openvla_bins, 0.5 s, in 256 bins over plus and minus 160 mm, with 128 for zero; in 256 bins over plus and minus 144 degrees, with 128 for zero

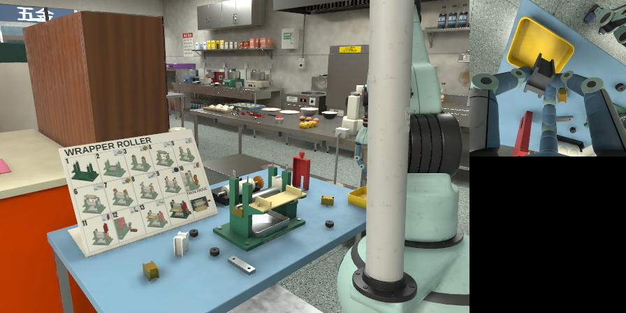R 460 44 1208, 1 97 24, -76 16 -63, 15, tips 0 -31 146, 9 5 142, -2 5 144. Base. Camera 501, 0 -96 -27

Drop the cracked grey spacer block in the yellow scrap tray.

135 155 140 128 128 128 1 128 128 128 128 128 128 127 127 129 128 128 128
